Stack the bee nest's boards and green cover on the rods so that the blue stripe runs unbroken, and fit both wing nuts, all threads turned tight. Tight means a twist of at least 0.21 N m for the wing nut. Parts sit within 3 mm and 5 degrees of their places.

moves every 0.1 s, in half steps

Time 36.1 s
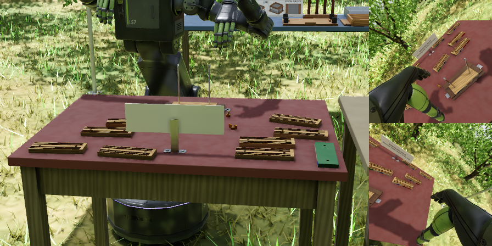C519 R428565772500600500466500406096t515488623i521606624m504606625r487607622l472604602e365525824 L530586747500600500533500595096t515512623i521394624m504394625r487393622l472396602e575583817

R498498504 L498498504
hold
Li501500500r500511501l500502501
L499496502i502500500m501500500r500542494l502524507
Li502500500m502500500r502563467l506554496
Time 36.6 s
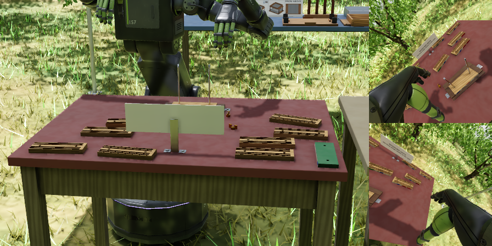C519 R428565772500600500466500406096t515488623i521606624m504606625r487607622l472604602e365525824 L530586747500600500533500595096t515512623i522395624m505394625r487423620l473411608e575583817

Lr503551448l507561468
Ll505538455
Ll501511465
Ll500500486
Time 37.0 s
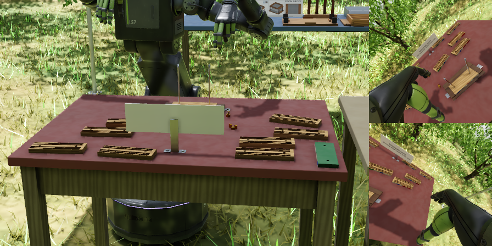C519 R428565772500600500466500406096t515488623i521606624m504606625r487607622l472604602e365525824 L530586747500600500533500595096t515512623i523394624m506394625r490461571l478462564e575582817

Lr500499495l501500495
Ll501499496
Ri501500500r500489501l500498501 Ll500499497
Ri502500500m501500500r500458494l502476507
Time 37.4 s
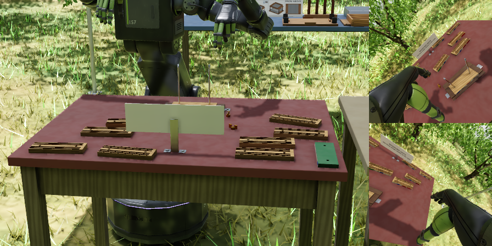C519 R428565772500600500466500406096t515488623i522605624m504606625r487599622l472602603e365525824 L530586747500600500533500595096t515512623i523394624m506394625r490460566l479461560e575582817

Ri502500500m502500500r502437467l506446496
Rm502500500r503449447l507439468
Rr502477457l505462455
Rl501489465
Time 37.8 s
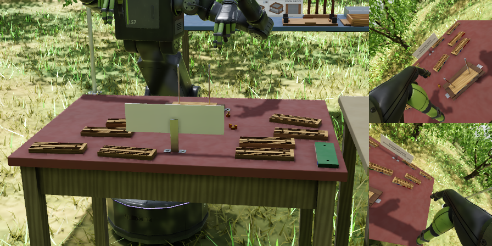C519 R428565772500600500466500406096t515488623i523606624m506606625r490539572l479538570e365525824 L530586747500600500533500595096t515512623i523394624m506394625r490460566l479461560e575582817

Rl500500486
Rr500500498l501500497
R499504502r500500498l501500498 L498504504
R499518502r500500498e503518499 L498518504e499522502
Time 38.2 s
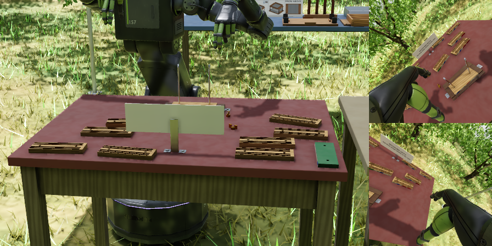C519 R428566772500600500466500406096t515488623i523606624m506606625r490539569l479538562e365525824 L530587747500600500533500595096t515512623i523394624m506394625r490460566l479461560e575583817

R498534504r500500498l500500498e503536499 L499532502e500536500
R498538504r500500498e503544499 L499538502e501542498
R498530504l500500499e503536499 L499530502e501534498
R498518504r500501499l500501499e503522499 L498518504e500522500
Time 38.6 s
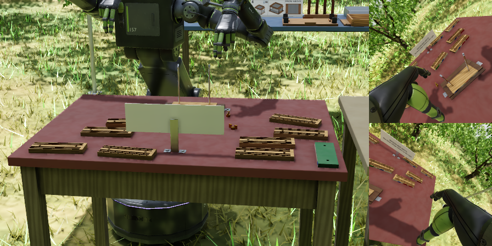C519 R428574773500600500466500406096t515488623i523606624m506606625r490539567l479538561e365534824 L530595747500600500533499595096t515512623i523394624m506394625r490460566l479461560e575591817

Rr500501499
hold
hold
hold
R499500502
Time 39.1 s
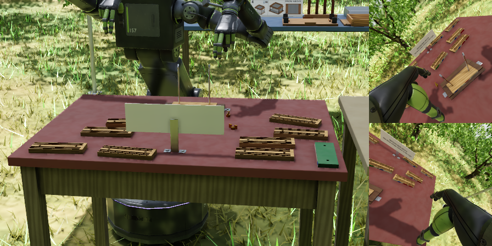C519 R428574772500600500466500406096t515488623i523606624m506606625r490540566l479539560e365535824 L530595747500600500533500595096t515512623i523394624m506394625r490460566l479461560e575592817

B501502501
B505508503
B510518505
R504500497 B515527508
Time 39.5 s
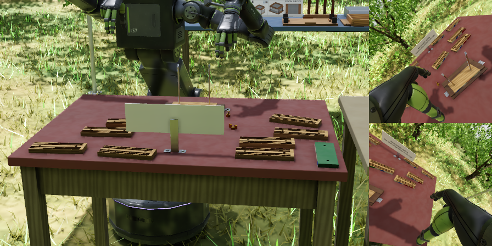C519 R431574770501600500467500406096t515488623i523606624m506606625r490540566l479539560e369535820 L533594745501600500532500595096t515512623i523394624m506394625r490460566l479461560e578592814

B519535511
B523542514
B526548516
B528552517
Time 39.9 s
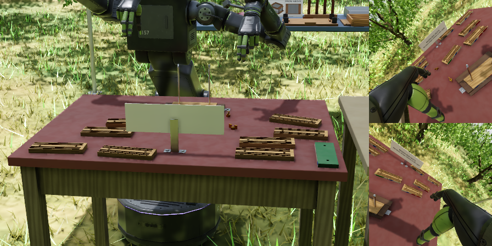C519 R450575753500600500471500404096t515488623i523606624m506606625r490540566l479539560e385535801 L553595732501600500528500596096t515512623i523394624m506394625r490460566l479461560e594592804

B530556517
B530557518
B530555518
B529553517
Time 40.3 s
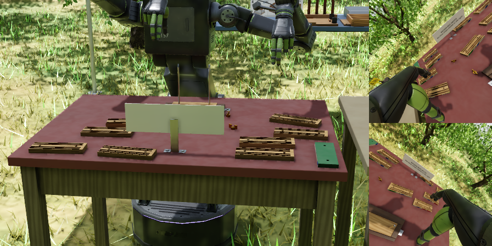C519 R476575732500600500476500403096t515488623i523606624m506606625r490540566l479539560e408535777 L581596717500600501522499597096t515512623i523394624m506394625r490460566l479461560e617592791

B527550516
B524546515
B521539513
B517531510
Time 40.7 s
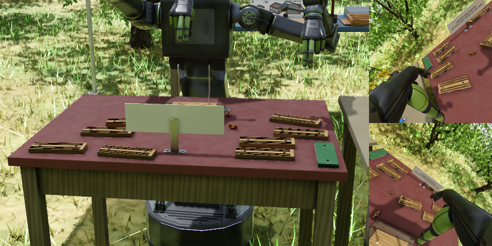C519 R498575716500600500480500402096t515488623i523606624m506606625r490540566l479539560e428535758 L603595706500600500518499598096t515512623i523394624m506394625r490460566l479461560e637592782

B513523507
B508514504
hold
hold
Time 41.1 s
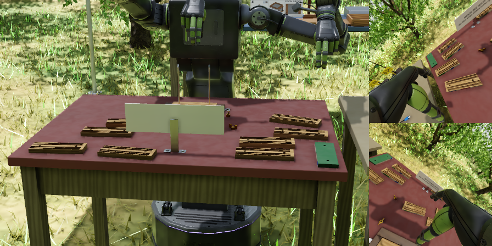C519 R506575711500600500482500402096t515488623i523606624m506606625r490540566l479539560e434535752 L611595702500600500517499599096t515512623i523394624m506394625r490460566l479461560e643592779

hold
hold
hold
hold
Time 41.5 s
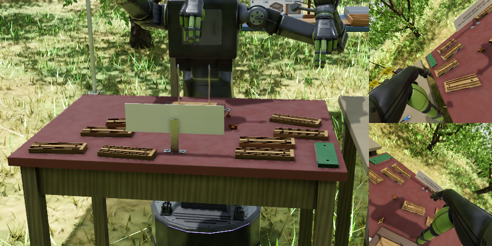C519 R505575711500600500482500402096t515488623i523606624m506606625r490540566l479539560e435535752 L610595703500600500517500599096t515512623i523394624m506394625r490460566l479461560e643592779

hold
hold
R494498504 L496498503t500499500i500501500m500501500
R479502507 L489510499500504500500t500488501i500515501m500512500
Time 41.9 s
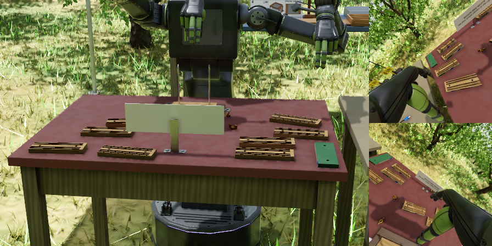C519 R505575711500600500482500402096t515488623i523606624m506606625r490540566l479539560e435535752 L611595703500600500517500599096t515512623i523395624m506394625r490460566l479461560e643592779

R459508511 L482528496500508500500
R433514514 L470546492500512500500t500486501i501512500m500512500
R411520519 L459560489500516500500t500496500m500505500
R398522522 L453568486497518501500t500495500m500505500
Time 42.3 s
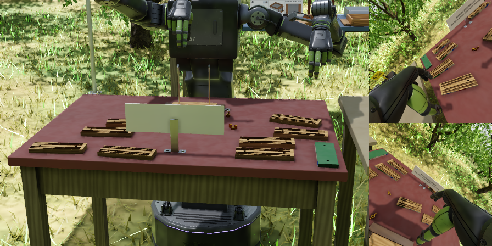C519 R492578714500600500482500402096t515488623i523606624m506606625r490540566l479539560e422539756 L605605700501600501526499597073t515497624i524411625m506408625r490460566l479461560e642596779

R396522522500498500500e410528556 L453574486499520502500t500495500i500503500m500502500
R397524523e413530564 L455578487500520500500t500488500i499506500m500505499r500500498l500500498
R399522524e420536568 L458578486498518499500t500499500i499500500m500501500r499500500l501500500
R397522523e423542576 L461574488497516501500t500503500i500498500r500500501
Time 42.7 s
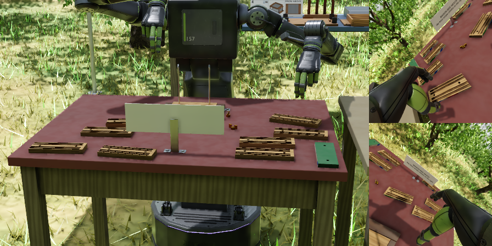C519 R469584719500600500483500402096t515488623i523606624m506606625r490540566l479539560e402546770 L595623697501600500540499592061t515490625i523415625m506412625r490460565l479461559e639604779

R396524522e429540586 L467566490499514502500r500500501l500500501
R397524523 L478550496500508500500
R398522522 L490532497500504500500
R398522522 L497516501
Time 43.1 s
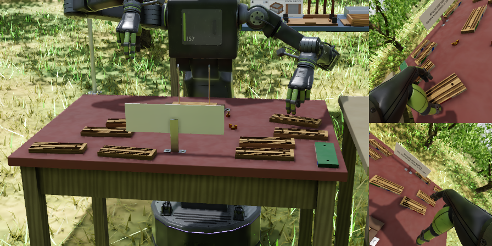C519 R446589724500600500483500402096t515488623i523606624m506606625r490540566l479539560e388556790 L589635695500600501547499589068t515495625i524412625m506411625r490460566l478461560e636609779

R398522522 L499502502
R400522522498498499500
R408520520
R432514516
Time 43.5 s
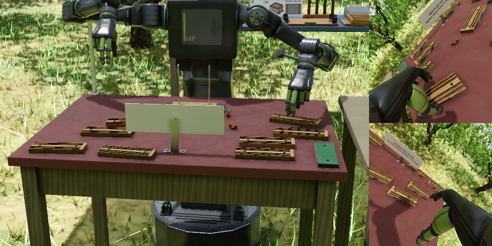C519 R425594729501600500484500401096t515488623i523606624m506606625r490540566l479539560e382564811 L589635695500600500547500588068t515495625i524412625m506411625r490460566l478461560e635609779

R455510509
R479504503
hold
hold
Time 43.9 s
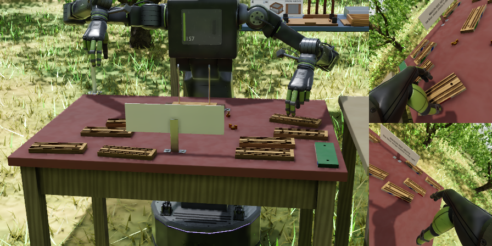C519 R419596730501600500484500401096t515488623i523606624m506606625r490540566l479539560e382566817 L589635695500600500547500588068t515495625i524412625m506411625r490460566l478461560e635609779

hold
hold
R501498503
hold
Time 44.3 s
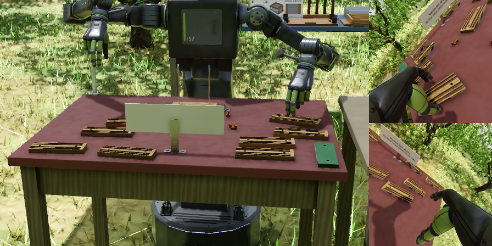C519 R419596730500600500484500401096t515488623i523606624m506606625r490540566l479539560e382566816 L589635695500600500547500588068t515495625i524412625m506411625r490460566l478461560e635609779

hold
hold
L499514497
L496530494498500499500
L496542494
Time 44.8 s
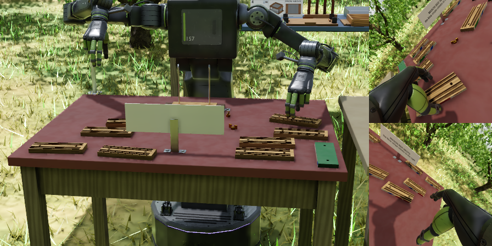C519 R419596730501600500484500401096t515488623i523606624m506606625r490540566l479539560e382566816 L589639695500600500547500588068t515495625i524412625m506411625r490460566l478461560e635611780

L498544495
L499536497
L502524501
L501518503
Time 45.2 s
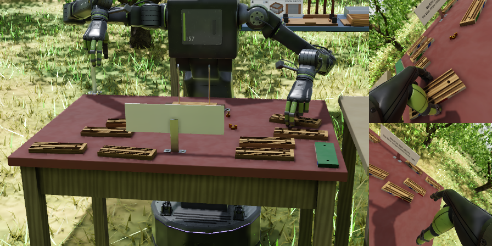C519 R419596730501600500483500401096t515488623i523606624m506606625r490540566l479539560e382566816 L589645694501600499547500588069t515496624i524412625m506411625r490460566l478461560e633614781

hold
Lt500499500m501500500
hold
L501514503m501500501
L500502504
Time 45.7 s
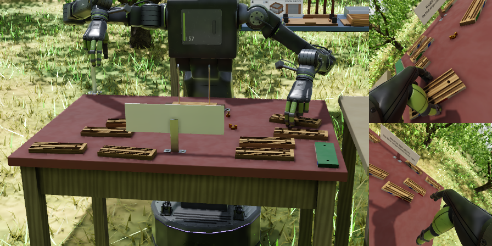C519 R419596730501600500484500401096t515488623i523606624m506606625r490540566l479539560e382566816 L589645693501600499547500588069t515496624i524412625m506411625r490460566l478461560e633614780

L502484505t499498500
L499460506
L500444504t500500501
L500458504t500501500
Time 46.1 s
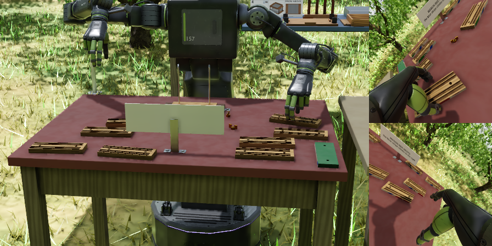C519 R419596730500600500484500401096t515488623i523606624m506606625r490540566l479539560e382566816 L589638694501600500547500588068t515494624i524412625m507411626r490460566l478461560e635611779

L500478504
hold
hold
hold
hold
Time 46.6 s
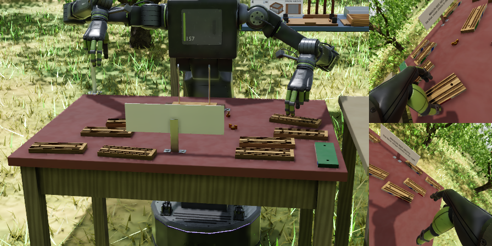C519 R419596730501600500484500401096t515488623i523606624m506606625r490540566l479539560e382566816 L589636695501600500547500588069t515495624i524412625m507412626r490460566l478461560e635609779

L499514497
L498530495e488520501
L500540496
L500542496
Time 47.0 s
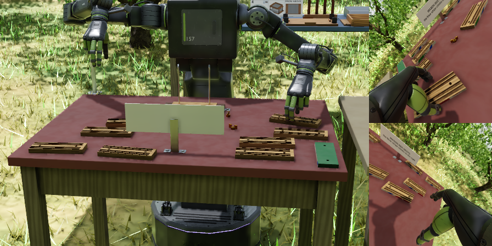C519 R419596730501600500483500401096t515488623i523606624m506606625r490540566l479539560e382566816 L589641694500600500547500588069t515495624i524412625m507412626r490460566l478461560e634613780

L501536498
L500526500
L501518503t500499500m499499500
hold
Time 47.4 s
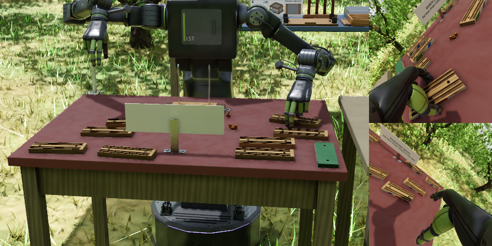C519 R419596731501600500484500401096t515488623i523606624m506606625r490540566l479539560e382566816 L588645693501600499547501588069t514496624i524412625m507412625r490460566l478461560e633614780

Lm499498500
Lt501499501
L504514502t501498501
L503502504
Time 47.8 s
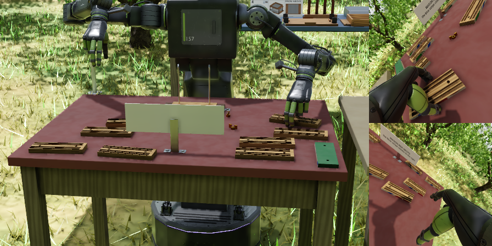C519 R419596731501600500484500401096t515488623i523606624m506606625r490540566l479539560e382566816 L588645694501600500547500588068t515495624i524412625m506411625r490460566l478461560e633614780

L503486504m500498501
L500462504t501500500
L500444504m500501500
L499456506t500501500
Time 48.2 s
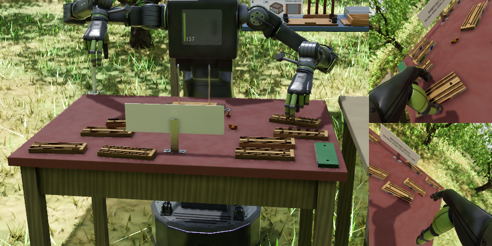C519 R419596730501600500484500401096t515488623i523606624m506606625r490540566l479539560e382566816 L589637694501600499547500588068t515494625i524412625m506410625r490460566l478461560e635611779

L500478504
hold
hold
hold
hold
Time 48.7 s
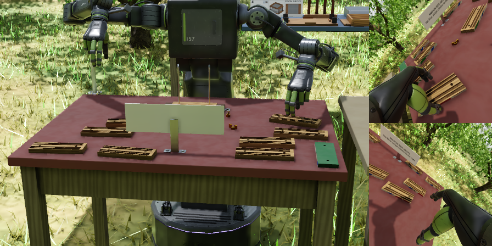C519 R419596730501600500484500401096t515488623i523606624m506606625r490540566l479539560e382566816 L589636695501600500547500588069t515495625i524412625m506411625r490460566l478461560e635610779

L499514497
L498530495
L500542496
L500542496
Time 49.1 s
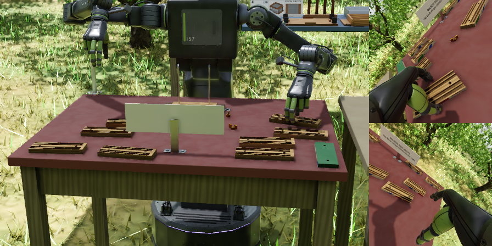C519 R419596730501600500484500401096t515488623i523606624m506606625r490540566l479539560e382566816 L589643694501600500547500588069t515495625i524412625m506411625r490460566l478461560e634612780

L499536497
L501524498
R500498500 L501520503502500501500
hold
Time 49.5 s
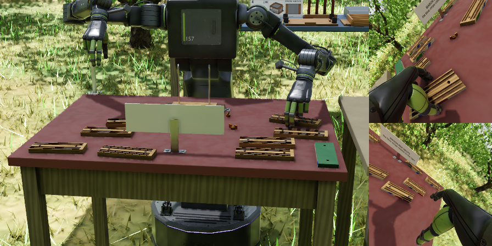C519 R419596731501600500483500401096t515488623i523606624m506606625r490540566l479539560e382566816 L588645693501600500547500588070t515497624i524412625m506411625r490460566l478461560e633614780

Lt500498500m501500501
hold
L501516503t500497500
L500504504t499497500
L502486505
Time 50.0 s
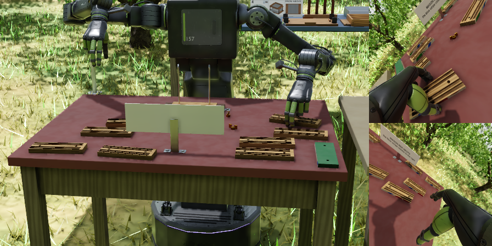C519 R419596730501600500483500401096t515488623i523606624m506606625r490540566l479539560e382566816 L589645694500600500547500588069t515495624i524412625m506411625r490460566l478461560e633614780

L501462507
L501444507t500501500
L499458506500502500500
L500478504
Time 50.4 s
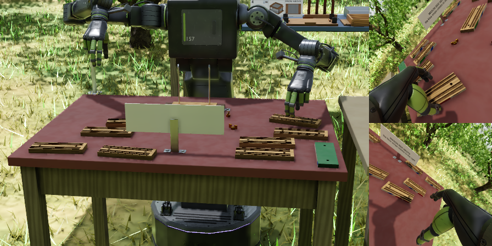C519 R419596730501600500484500401096t515488623i523606624m506606625r490540566l479539560e382566816 L589636695500600500547500588068t515495624i524412625m507411626r490460566l478461560e635610779

hold
hold
hold
hold
L499514497
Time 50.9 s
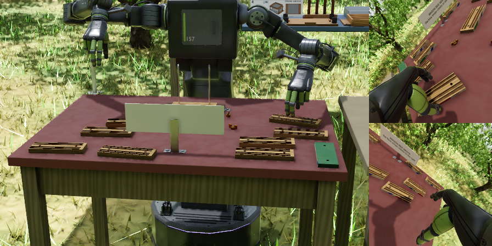C519 R419596730501600500484500401096t515488623i523606624m506606625r490540566l479539560e382566816 L589636695500600500547500588069t515495624i524412625m507411626r490460566l478461560e635610779

L499530493
L499542493
L498544495
L499536497498498499500
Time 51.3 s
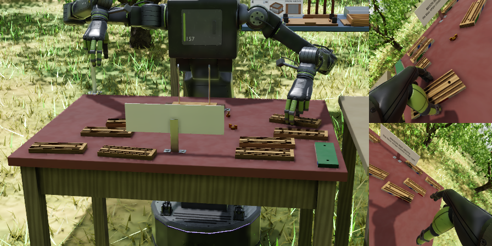C519 R419596730501600500484500401096t515488623i523606624m506606625r490540566l479539560e382566816 L589644693500600501547499588069t515495624i524412625m507411626r490460566l478461560e633613780

L500522500
L501520503
L501520503502500501500t501499500m499499500
hold
Lm499498500
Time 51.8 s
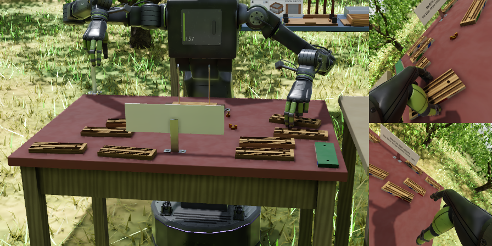C519 R419596731501600500483500401096t515488623i523606624m506606625r490540566l479539560e382566816 L588645693501600499547500588069t514496624i524412625m506412625r490460566l478461560e633614780

L503518504t501492501i500507501m500506501
L500508509i500504501m500503501e496508509
L497498512t502478499i499510500m500510499r500500497l501500498
L496498509t503467494i499515498m500515497
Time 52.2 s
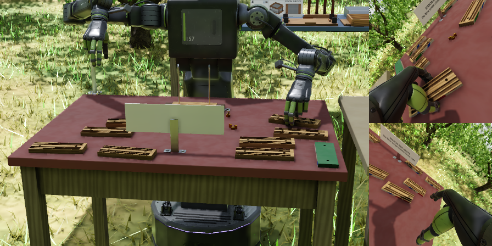C519 R419596730501600500484500401096t515488623i523606624m506606625r490540566l479539560e382566816 L588645694500600500547500588052t515485624i523418626m506418625r490460565l479461559e633614781

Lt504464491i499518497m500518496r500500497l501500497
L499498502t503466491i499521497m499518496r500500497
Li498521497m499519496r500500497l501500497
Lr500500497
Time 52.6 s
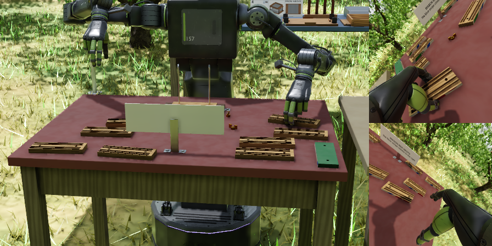C519 R419596730501600500484500401096t515488623i523606624m506606625r490540566l479539560e382566816 L588645695500600500547500588050t515484624i524419626m506419625r490460561l479461555e633614781

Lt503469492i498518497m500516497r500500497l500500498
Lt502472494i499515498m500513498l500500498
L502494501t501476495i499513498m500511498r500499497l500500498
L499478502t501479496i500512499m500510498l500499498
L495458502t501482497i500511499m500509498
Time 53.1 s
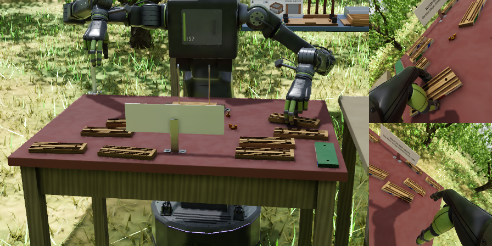C519 R419596730501600500484500401096t515488623i523606624m506606625r490540566l479539560e382566816 L588643695500600500547500588050t514485625i524419626m507419625r490460558l479460553e633613781

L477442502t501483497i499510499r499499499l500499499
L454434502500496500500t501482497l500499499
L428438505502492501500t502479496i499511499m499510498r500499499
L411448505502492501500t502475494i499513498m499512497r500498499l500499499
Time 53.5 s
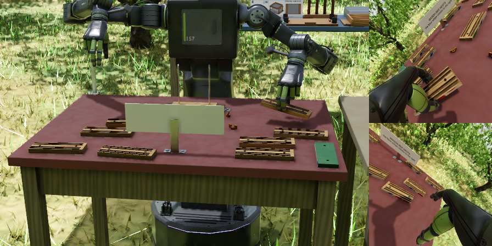C519 R419596730500600500483500401096t515488623i523606624m506606625r490540566l479539560e382566816 L578630695500600500544500590051t514485624i524419626m507419625r490459557l478459551e632611772

L403456506500492500500t502473494i499514498m499513497e447518423
L402460510500490500500i498516498m500510498e436522422
L403460517500490500500t502476495i499515498m500509498e429516423
L403460521500490500500
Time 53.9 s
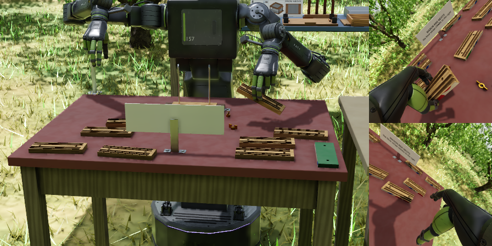C519 R419596730500600500483500401096t515488623i523606624m506606625r490540566l479539560e382566816 L554619698500600500536500593049t514484624i524419626m506421625r490457556l478458551e614615751

L405460527502492501500t502479496i499514498m500508498e428492425
L406460534502492501500t502480496i498513498e439466424
L409462540500490500500t503481497m500507499e446448424
L412462544500490500500e440440426
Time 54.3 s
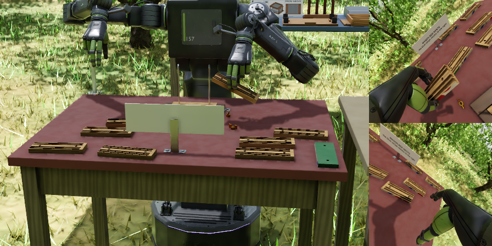C519 R419596730501600500483500401096t515488623i523606624m506606625r490540566l479539560e382566816 L535612704500600500530500595049t514484624i524419625m507422625r490457556l478458551e604609739

L412462548502492501500t502482497i499512499e431432431
L413462551502492501500m500506499e431414435
L417462555502490501500e433392441
L422462560502490501500e424382452
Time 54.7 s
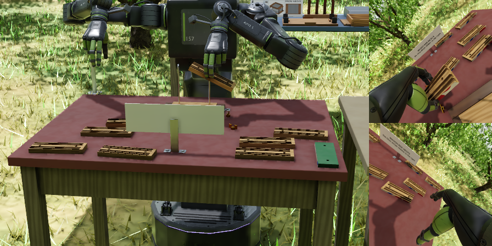C519 R419596730501600500483500401096t515488623i523606624m506606625r490540566l479539560e382566816 L515604715500600500524500597049t514484624i524419626m507422625r490457556l478458551e589590724

L426462560502490501500e419388465
L431466555502492501500e419402478
Re501498498 L446472543501494503500e436424493
L466480528501496503500e458448499
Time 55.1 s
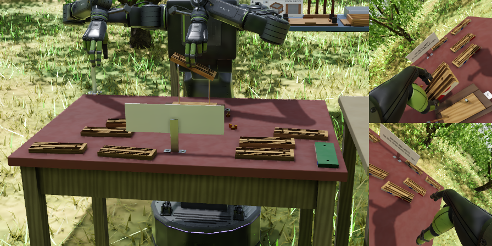C519 R419596730501600500483500401096t515488623i523606624m506606625r490540566l479539560e382566816 L500597727500600500518500598049t514484624i524419626m507422625r490457556l478458551e572569719

R504496500499500502500 L487488514e479474501
Le493494501
hold
L502500501500500500500
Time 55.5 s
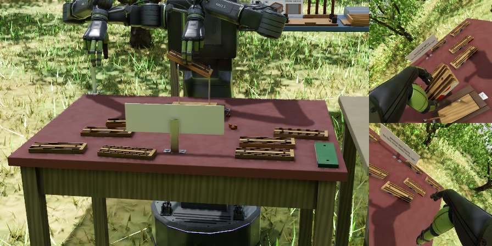C519 R419596730500600500484500401096t515488623i523606624m506606625r490540566l479539560e382565816 L498596729500600500518500598049t514484624i524419626m507422625r490457556l478458551e570565719

L502498501
L510498494499500497500e510482503
L520498483498500495500e524464505
R504496502 L531500473495500491500t503481496e532460507
